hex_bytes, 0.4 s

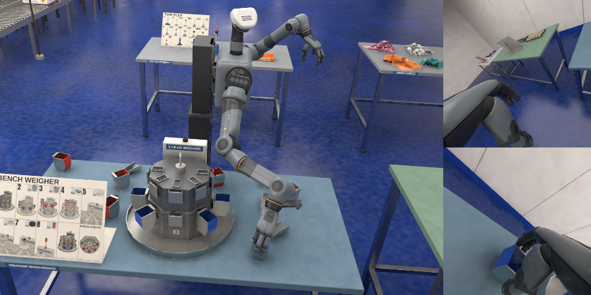R 205 1077 1135, -19 98 7, -34 0 -94, 69, tips 17 3 124, 27 90 125, 6 89 125, -13 40 67. L 534 710 2202, 1 100 1, -83 0 55, 69, tips 17 -4 124, 27 -89 125, 6 -89 125, -13 -40 67. Base. Camera 1865, 2 51 86, 100 -5 0

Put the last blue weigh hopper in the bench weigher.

8008008008008008007047FE87D8007F178A80080077C80080080080080080080080080080046D800800800800800800800800800800800800800800800
